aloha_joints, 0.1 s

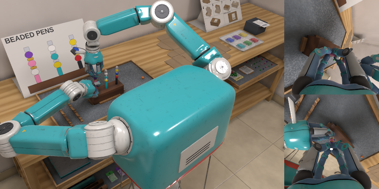R joints 129 19 -109 71 136 -73 156, 466 35 179, 0 0 -100, -7 -100 0, 7, tips 0 -9 124, 9 0 123, 0 11 123, -11 0 123. L joints 63 55 -62 122 -126 37 72, 467 41 103, 40 -75 -53, 81 2 59, 11, tips 0 9 123, 9 0 123, 0 -15 123, -17 0 123. Torso joints 338. Base. Camera -418 564 930, 56 -52 -65, -65 -76 6
[1.092, 0.961, -1.079, 2.130, -2.193, 0.642, 1.262, 0.09, 0.000, 0.009, 0.123, 0.009, 0.000, 0.123, 0.000, -0.015, 0.123, -0.017, 0.000, 0.123, 2.246, 0.338, -1.896, 1.236, 2.377, -1.266, 2.718, 0.05, 0.000, -0.009, 0.124, 0.009, 0.000, 0.123, 0.000, 0.011, 0.123, -0.011, 0.000, 0.123, 0.338, 0.000, 0.000, 0.000]

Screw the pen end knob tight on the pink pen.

[1.089, 0.961, -1.079, 2.129, -2.197, 0.639, 1.261, 0.00, 0.001, 0.002, 0.120, 0.003, -0.001, 0.120, 0.004, -0.004, 0.118, -0.009, -0.004, 0.119, 2.235, 0.342, -1.877, 1.235, 2.359, -1.277, 2.647, 0.00, 0.000, -0.009, 0.124, 0.009, 0.000, 0.123, 0.000, 0.011, 0.123, -0.012, 0.000, 0.123, 0.338, 0.000, 0.000, 0.000]
